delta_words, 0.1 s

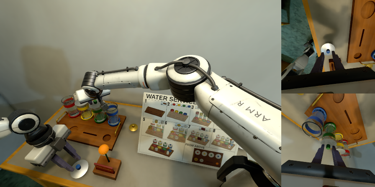R -245 420 478, -32 79 53, -85 0 -52, 33. L -275 523 210, 24 97 -5, 19 0 98, 33. Base. Head -14 38. Camera 588, 0 61 79, 100 0 0

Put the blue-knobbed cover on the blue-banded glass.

R right 3 up 7 near 5 L right 2 down 4 open 1 B500500500
